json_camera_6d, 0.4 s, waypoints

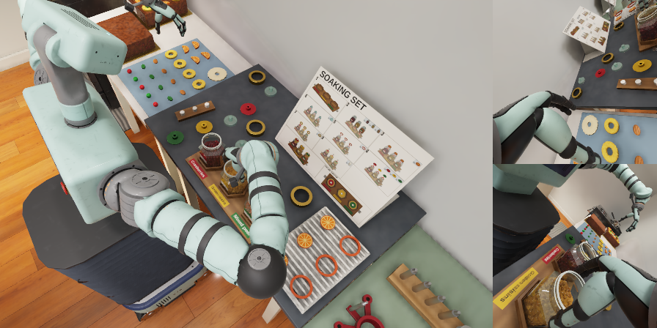R -37 15 926, -2 54 84, -57 -70 43, 72, tips 13 -4 105, 18 81 106, 3 81 106. L -275 -479 1119, -2 54 84, -100 -7 2, 75, tips 12 5 104, 18 -83 105, 3 -83 105. Base. Camera 1745, 2 -54 -84
{"right": {"position": [-0.037, 0.015, 0.926], "rotation": [-0.822, 0.472, -0.320, -0.570, -0.698, 0.433], "gripper": 0.072, "thumb": [0.013, -0.004, 0.105], "index": [0.018, 0.081, 0.106], "middle": [0.003, 0.081, 0.106]}, "left": {"position": [-0.275, -0.479, 1.119], "rotation": [-0.073, 0.838, -0.540, -0.997, -0.072, 0.024], "gripper": 0.075, "thumb": [0.012, 0.005, 0.104], "index": [0.018, -0.083, 0.105], "middle": [0.003, -0.083, 0.105]}, "base": [0.000, 0.000, 0.000]}

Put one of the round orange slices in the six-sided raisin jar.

{"right": {"position": [-0.037, 0.011, 0.920], "rotation": [-0.822, 0.472, -0.320, -0.570, -0.698, 0.433], "gripper": 0.076, "thumb": [0.013, -0.006, 0.105], "index": [0.018, 0.083, 0.106], "middle": [0.003, 0.082, 0.105]}, "left": {"position": [-0.275, -0.479, 1.118], "rotation": [-0.073, 0.839, -0.540, -0.997, -0.072, 0.024], "gripper": 0.075, "thumb": [0.012, 0.005, 0.105], "index": [0.018, -0.083, 0.105], "middle": [0.003, -0.084, 0.105]}, "base": [0.000, 0.000, 0.000]}
